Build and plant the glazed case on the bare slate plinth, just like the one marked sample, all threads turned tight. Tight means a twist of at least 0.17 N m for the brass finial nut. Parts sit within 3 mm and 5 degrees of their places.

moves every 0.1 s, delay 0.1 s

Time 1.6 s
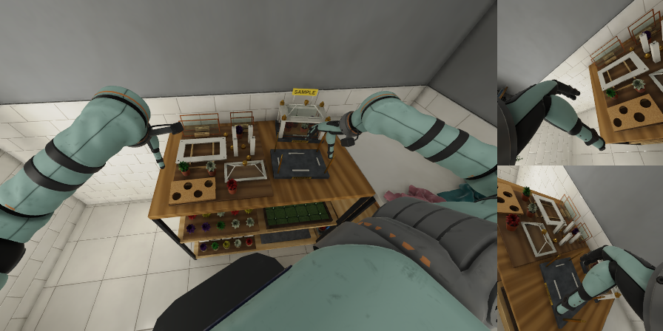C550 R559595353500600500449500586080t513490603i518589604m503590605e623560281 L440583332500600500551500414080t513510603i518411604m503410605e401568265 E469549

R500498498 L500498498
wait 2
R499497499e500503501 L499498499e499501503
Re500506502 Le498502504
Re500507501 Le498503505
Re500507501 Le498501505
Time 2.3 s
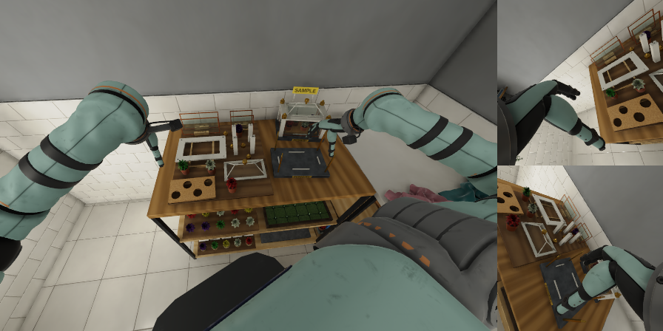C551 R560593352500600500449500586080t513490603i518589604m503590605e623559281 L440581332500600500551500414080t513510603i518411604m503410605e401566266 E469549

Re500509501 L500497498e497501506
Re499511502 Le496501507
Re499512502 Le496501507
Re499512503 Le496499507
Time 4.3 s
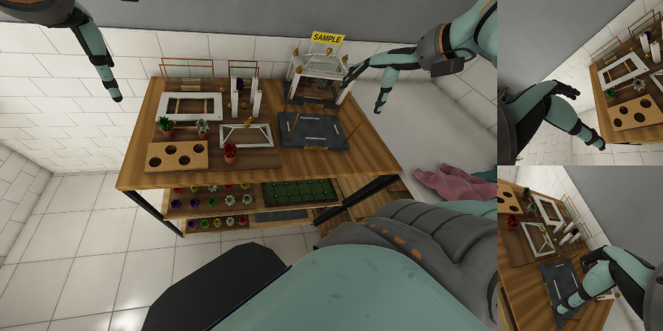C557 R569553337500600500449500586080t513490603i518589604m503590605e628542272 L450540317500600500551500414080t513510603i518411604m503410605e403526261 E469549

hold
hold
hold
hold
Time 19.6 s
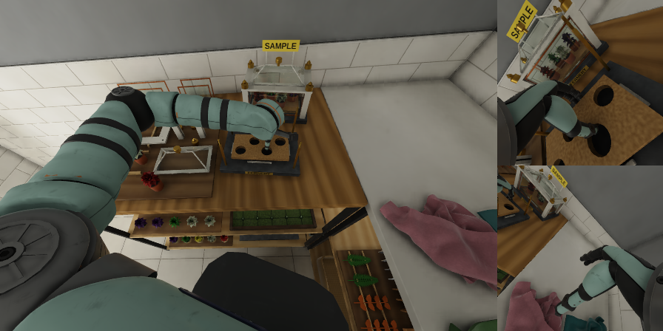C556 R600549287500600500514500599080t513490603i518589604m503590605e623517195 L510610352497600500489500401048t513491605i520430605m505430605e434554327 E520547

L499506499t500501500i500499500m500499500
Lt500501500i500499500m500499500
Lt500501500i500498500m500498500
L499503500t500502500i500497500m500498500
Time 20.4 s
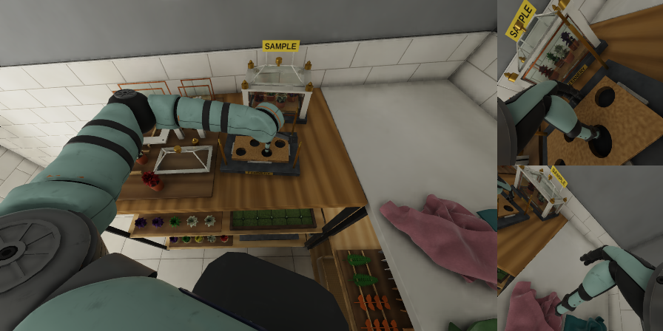C556 R600549288500600500514500599080t513490603i518589604m503590605e623517196 L510612352498600501489501401060t513498605i520424606m505427604e434556327 E520547

L498500499500500500500t499491500i500511500m501504501
L499499498501501500500t499490500
L499499498t500497500i500504500m500505501
L499499498500500499500t500501500m500501500
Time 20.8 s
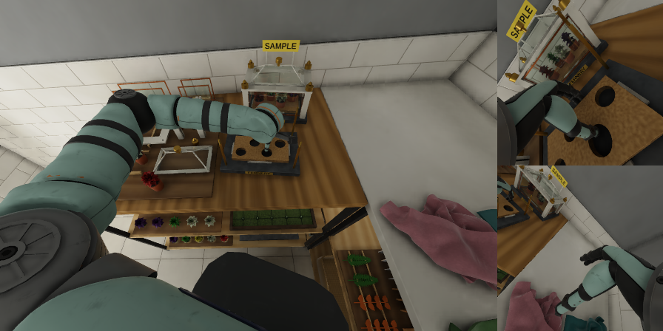C556 R600549288500600500514500599080t513490603i518589604m503590605e623517196 L510612352497600502488502401052t512493605i520429605m505428605e434555327 E520547

Lt501491500i500505500m500505500
Lt501479497i499510499m500510498
L499498499t502472495i499514498m499513497
L499493499498500501500t502475495i499515498
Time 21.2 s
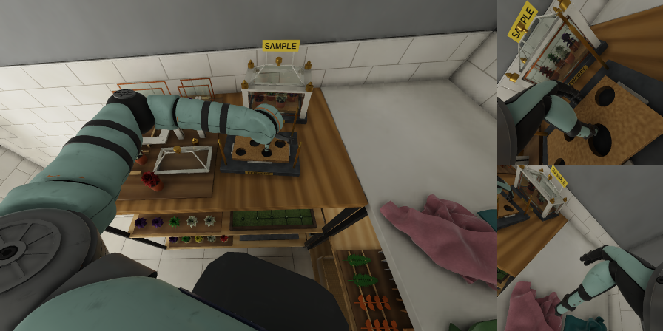C556 R600549287500600500514500599080t513490603i518589604m503590605e623517196 L510612352498600503488502401049t513491605i520429606m506429605e434556326 E520547

L499489500497500501500t502473495i499517498m499516497
L499491500t502473494
Li499516498m500515497
Lt501474495i499514498m500513497
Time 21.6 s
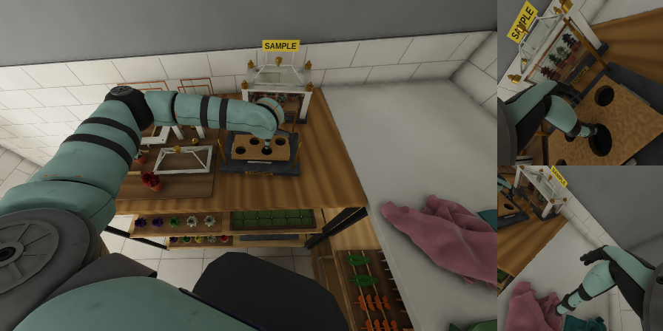C556 R600549287500600500514500599080t513490603i518589604m503590605e623517195 L510609352497600500488499401048t513491605i520431605m505431605e434554327 E520547

Lt501476495i499513498m500512497
Lt501478497i499512499m500511498
Lt501480497i500510499m500510498
L499499499501500501500t500482497i500509499m500509498
L499500500503500502500t500483498m500508498
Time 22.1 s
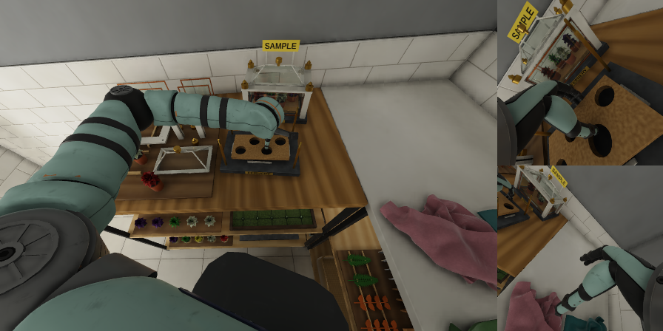C556 R600549287500600500514500599080t513490603i518589604m503590605e623517195 L510609352497600500488500401048t513492605i520431605m506431605e434554327 E520547

L499500500503500502500i499508499
Lt501481498i499509499
Lt501480497m499509498
Lt502478497i499510499m499510498
hold
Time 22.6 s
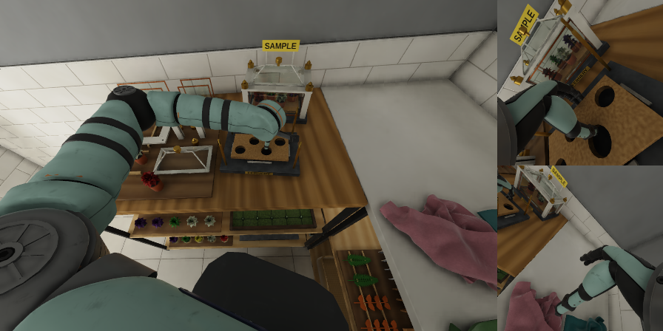C556 R600549287500600500514500599080t513490603i518589604m503590605e623517195 L510610352495600503488502401048t512492604i520431605m506431605e435554327 E520547

Lt502477497
hold
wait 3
L499500499
L499502500500499501500t501483498i500508499m500508498
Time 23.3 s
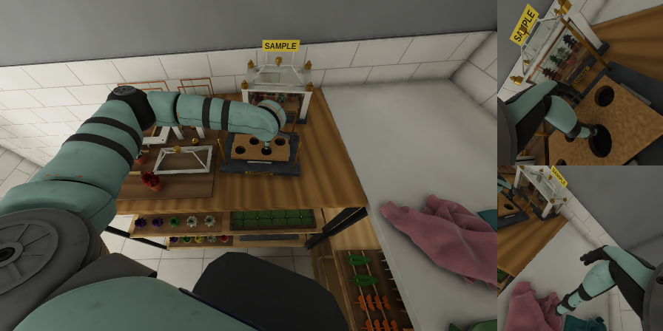C556 R600549287500600500514500599080t513490603i518589604m503590605e623517195 L510610352495600503488502401048t513492604i520431605m505431605e435554327 E520547

L500504500t500494500i500503500m500503500
L500505499500500500500t500501500i500499500m500499500
L499503499t500501500i500499500m500499500
Lt500501500i500498500m500498500
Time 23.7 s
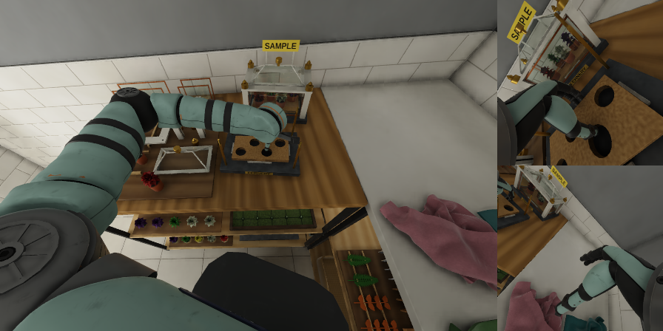C556 R600549287500600500514500599080t513490603i518589604m503590605e623517195 L510612352494600503489502401050t512493605i520431605m505430605e436555327 E520547

Lt500502500i500497500m500497500
Lt500505500i500493500m500494500
Lt500505500i500492500
Lt500503500
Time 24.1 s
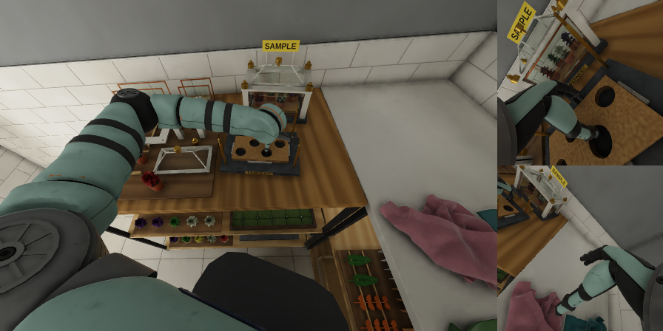C556 R600549288500600500514500599080t513490603i518589604m503590605e623517196 L510612352494600503489502401056t512496604i520428605m505427605e435555327 E520547

L499497499t501500500i500499500
L499489498t500499500
L497478498500501500500t500497500i500503500m500502500
L490468498500503500500t500496500e487479500
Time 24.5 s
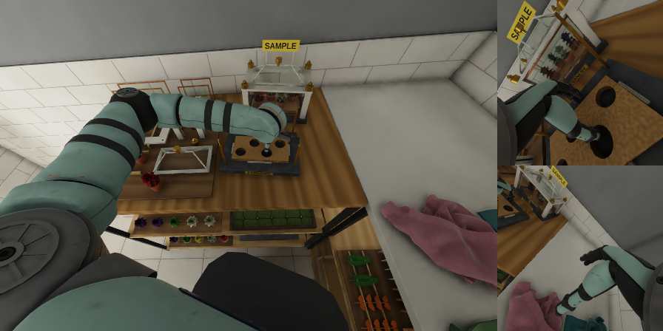C556 R600549287500600500514500599080t513490603i518589604m503590605e623517195 L510610352494600503489502401063t513499604i520423605m505424605e435554327 E520547

L481463497500506499500t500488500i500506500m500506499e475475497
L467468495499511499500t500499500i500501500m500501500
L456476494499515500500m500499500
L450482493499517500500
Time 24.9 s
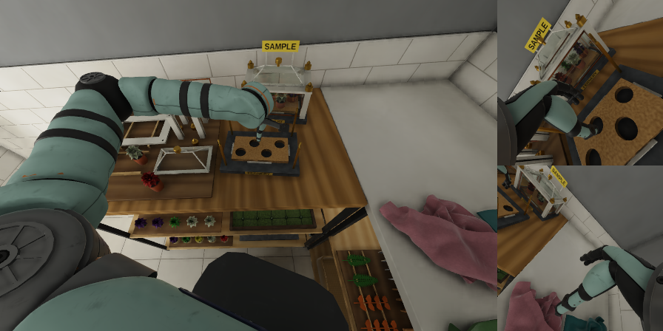C556 R600550287500600500514500599080t513490603i518589604m503590605e623517196 L502597351495600503479502402051t513491605i520427605m505428605e423545325 E520547

L448486491499518499500
L449490489499518499500
L449492486499518500500
L450494483498517500500
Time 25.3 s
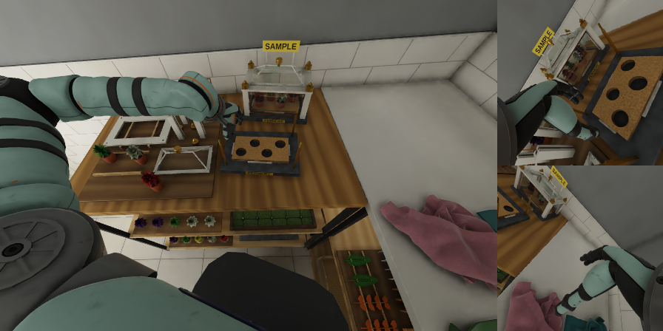C556 R600549288500600500514500599080t513490603i518589604m503590605e623517196 L480591347497600504454502411057t513495605i520426605m505425605e397538311 E520547

L451496480498516500500
L452498476498515500500
L454500473498515499500
L455503471498514499500
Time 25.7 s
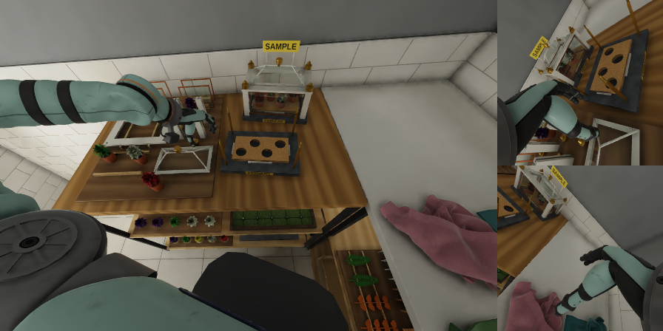C556 R600549288500600500514500599080t513490603i518589604m503590605e623517196 L459590339498600502433501426057t513496605i520426605m505425605e381524287 E520547

L456504471499513500500e495475452
L456504471499513500500
L456503471499513500500
L459503473499512500500
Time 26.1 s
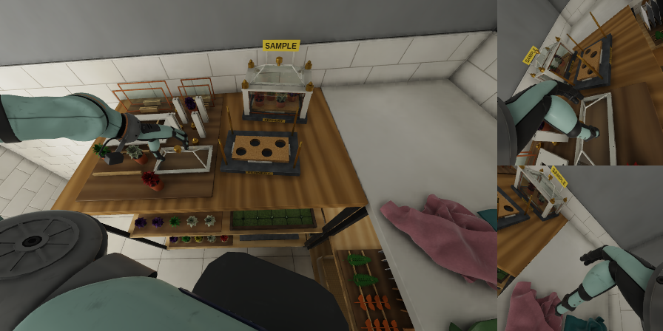C556 R600549288500600500514500599080t513490603i518589604m503590605e623517196 L439591326499600502419500441057t513496605i520426605m505425605e378512265 E520547

L463503474498512500500
L471502480498509500500
L481502486499506500500
L490501492
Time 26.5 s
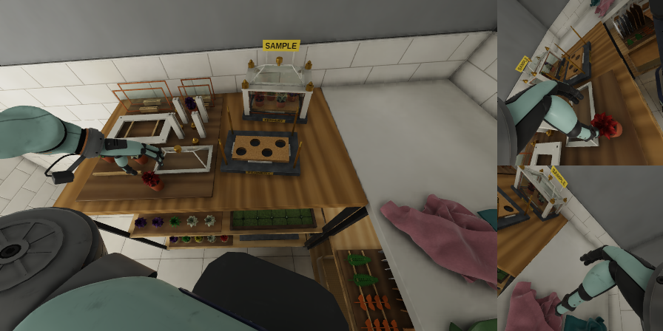C556 R600549288500600500514500599080t513490603i518589604m503590605e624517196 L424593316500600501410501455057t513496605i520426605m505425605e376514249 E520547

hold
hold
hold
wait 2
L500499499
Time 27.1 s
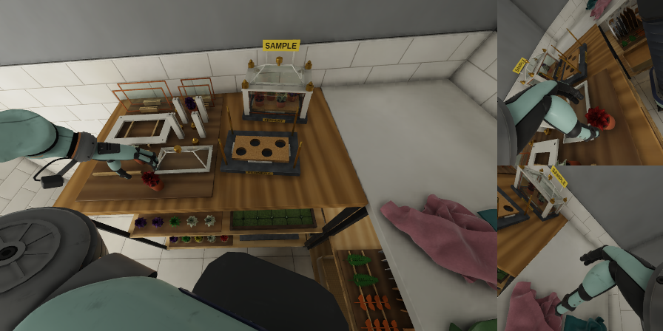C556 R600549288500600500514500599080t513490603i518589604m503590605e623517196 L421593314500600500409500458057t513496605i520426605m505425605e376514247 E520547

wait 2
L500509499500501500500
L500520499
L499527499
L499528499t500497500i500503500m500503500
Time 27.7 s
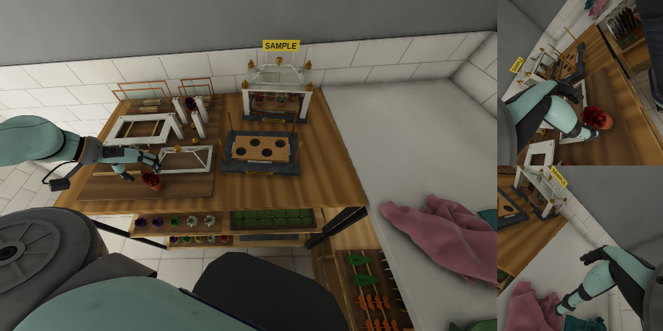C556 R600549288500600500514500599080t513490603i518589604m503590605e623517196 L422598314500600500409500458057t513496605i520426605m505425605e376515250 E520547

L499523499t500492500i500509500m500508500
L500515499t500488500i500513500m500512500
L500507499t500489500i500512500m500512500
Lt500499500i500501500m500501500
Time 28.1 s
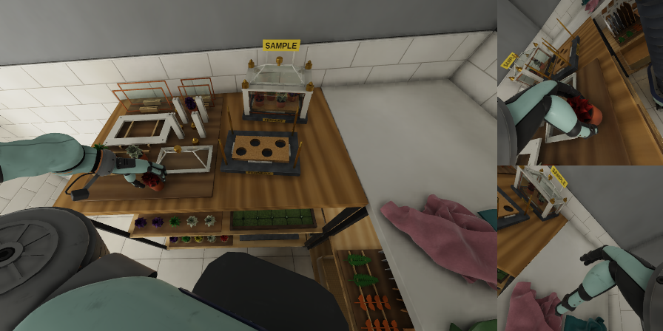C556 R600549288500600500514500599080t513490603i518589604m503590605e624517196 L421609314500600500409500458044t513489605i520433605m505432605e375518256 E520547

Lt500495499i500501499m500501499
Lt501489498i500504499m500503499
Lt501483497i499509499m500508498
Lt501486497
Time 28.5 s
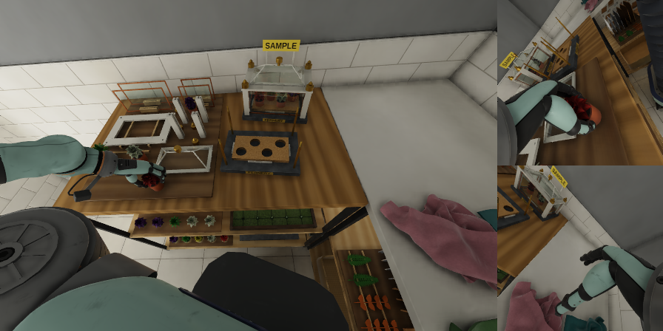C556 R600549288500600500514500599080t513490603i518589604m503590605e623517196 L421609314500600500409500458034t513483604i520437605m505436605e374518257 E520547

L500497499t501486497i499509499m500508498
L501490499t501485497
L504482501
L514477509
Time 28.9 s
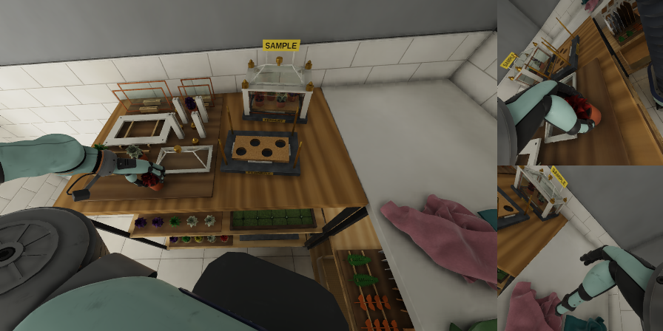C556 R600549288500600500514500599080t513490603i518589604m503590605e624517196 L422608314500600500409500458032t513483604i520439605m505438605e375518256 E520547

L525474517
L532474522
L534475524
L535475524
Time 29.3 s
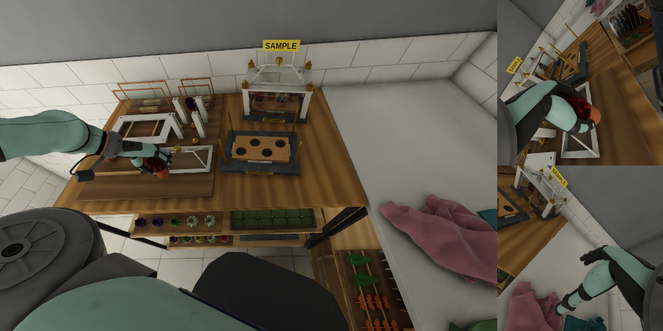C556 R600549288500600500514500599080t513490603i518589604m503590605e623517196 L431597321499600500409499458031t513482604i520439605m505438605e376516261 E520547

L536474523
L537477522
L539480521
L543485519
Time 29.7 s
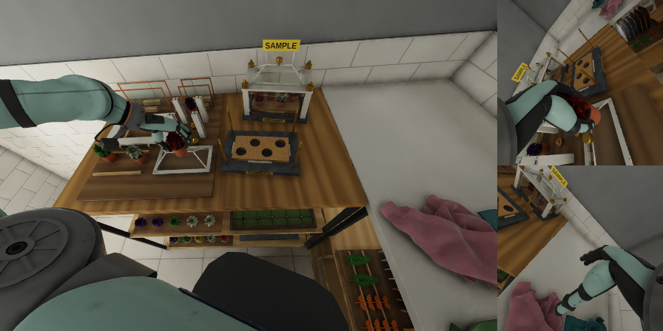C556 R600549288500600500514500599080t513490603i518589604m503590605e623517196 L447587331499600500409499459031t513482604i520439605m505438605e378518275 E520547

L545491516
L547498513e519515543
L547505509
L546511506
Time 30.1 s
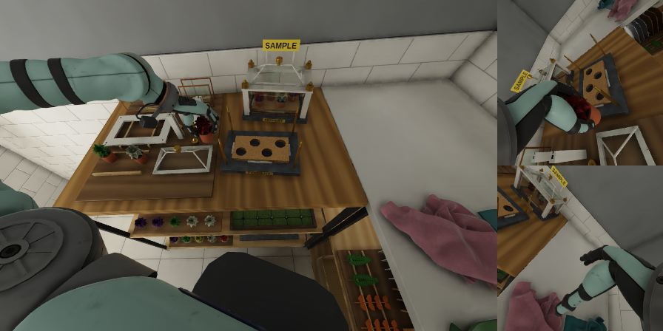C556 R600549288500600500514500599080t513490603i518589604m503590605e623517196 L467584339499600500409499458031t513482604i520439605m505438605e385525293 E520547

L542518505
L531527503
L518533502
L507529500
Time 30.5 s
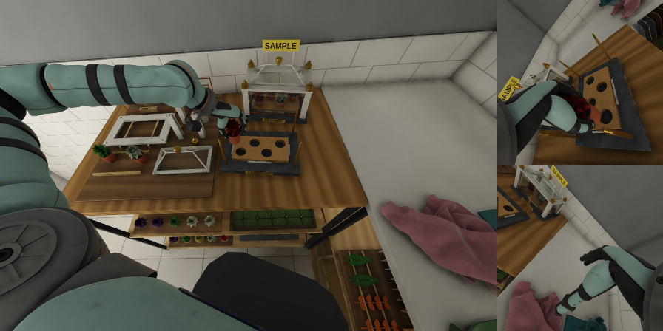C556 R600549287500600500514500599080t513490603i518589604m503590605e623517196 L485592342499600500409499458031t513482604i520439605m505438605e396533309 E520547

L501520498
L499510498
hold
hold
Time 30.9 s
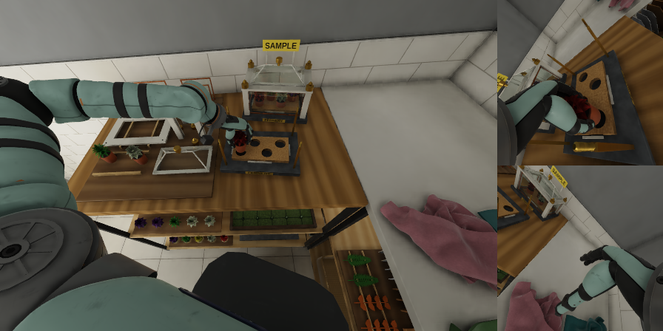C556 R600549287500600500514500599080t513490603i518589604m503590605e623517195 L488601342500600500409500458031t513482604i520439605m505438605e399538312 E520547

L499499499
L499500499
L499504499
L499508499
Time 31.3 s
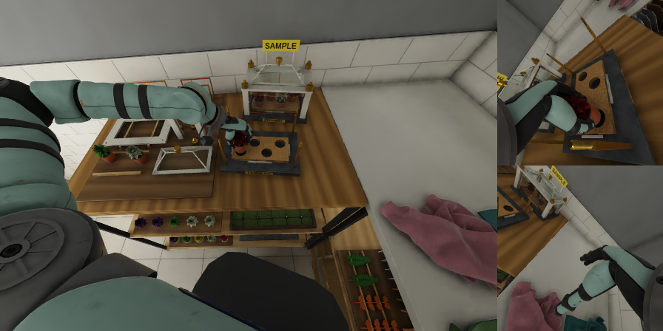C556 R600549287500600500514500599080t513490603i518589604m503590605e623517196 L487602342500600500409500458031t513482604i520439605m505438605e398539312 E520547

L499508499
L500508499t502489498i499506499m500506499
L500507499t501496500i500502500m500502500
L499505500t500501500i500499500m500499500
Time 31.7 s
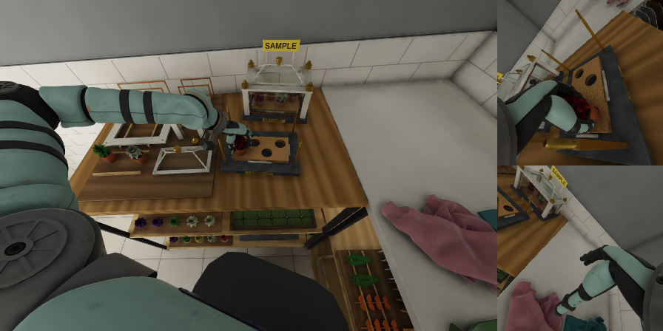C556 R600549287500600500514500599080t513490603i518589604m503590605e623517196 L487607342500600500409500458032t513483604i520439605m505438605e399541312 E520547

L499503499t499501500i500499500
Lt499501500i500498500m500497500
Lt500502500i500497500m500497500
Lt500506500i500494500m500494500
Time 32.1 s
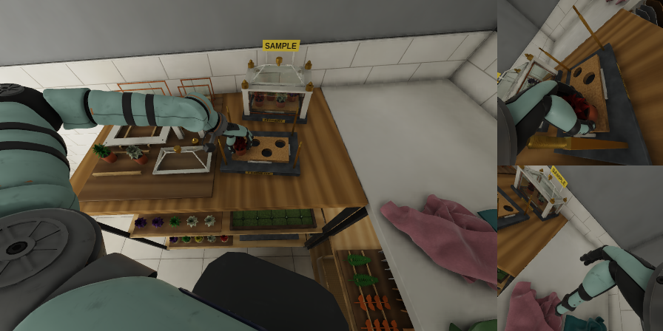C556 R600549288500600500514500599080t513490603i518589604m503590605e623517196 L487608342500600500409500458035t512485605i520437605m505436605e399542312 E520547

L500498499t500510500i500490500m500490500
Lm500493500
hold
hold
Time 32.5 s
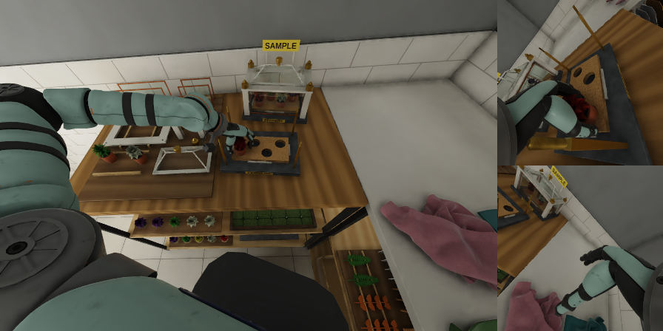C556 R600549287500600500514500599080t513490603i518589604m503590605e623517196 L487608342500600500409500458053t512493605i520428605m505427605e399542312 E520547

L499488499
L499476499
L498464500
L494456500t500501500i500499500m500498501
